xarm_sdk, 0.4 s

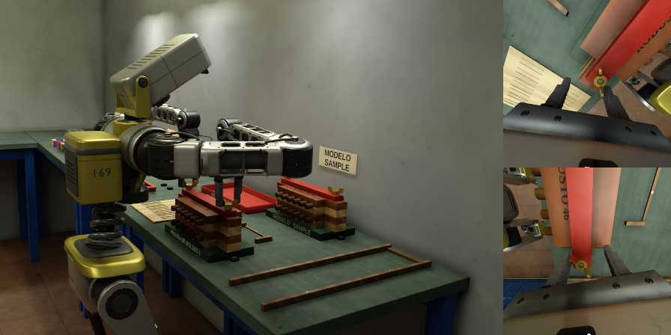R 291 -90 1021, 0 0 -100, 97 24 0, 60. L 289 179 1020, 0 0 -100, -91 -41 0, 60. Base. Camera -403 -1316 1400, 52 83 -19, 85 -53 3
right.set_servo_cartesian([290.7, -89.8, 1020.5, -179.9, 0.1, 103.7])
right.set_gripper_position(464)
left.set_servo_cartesian([288.8, 178.8, 1019.8, -179.8, 0.0, -66.1])
left.set_gripper_position(464)
base.move(0.0, 0.0, 0.0)

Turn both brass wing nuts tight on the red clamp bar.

right.set_servo_cartesian([323.4, -76.0, 1020.9, -179.9, -0.2, 110.0])
right.set_gripper_position(463)
left.set_servo_cartesian([322.0, 191.1, 1019.8, -179.8, 0.4, -62.8])
left.set_gripper_position(463)
base.move(0.1, 0.1, 0.0)
